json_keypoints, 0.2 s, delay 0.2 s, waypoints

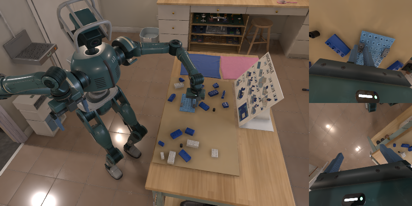R 340 -340 378, 0 0 -100, 0 100 0, 110. L 524 313 34, 0 1 -100, -88 -48 0, 18. Base. Camera 968 -531 1008, -48 51 -71, 76 64 -5
{"right": {"points": [339.6, -340.1, 497.6, 339.6, -405.1, 377.6, 339.6, -275.1, 377.6]}, "left": {"points": [524.5, 312.0, 153.8, 507.5, 303.8, 33.8, 540.8, 321.8, 33.8]}, "base": [0.0, 0.0, 0.000]}

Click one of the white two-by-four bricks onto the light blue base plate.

{"right": {"points": [338.8, -339.6, 498.2, 338.8, -404.6, 378.2, 338.9, -274.6, 378.2]}, "left": {"points": [521.9, 315.8, 163.8, 504.4, 307.5, 43.8, 537.5, 325.7, 43.7]}, "base": [0.3, -0.4, 0.000]}
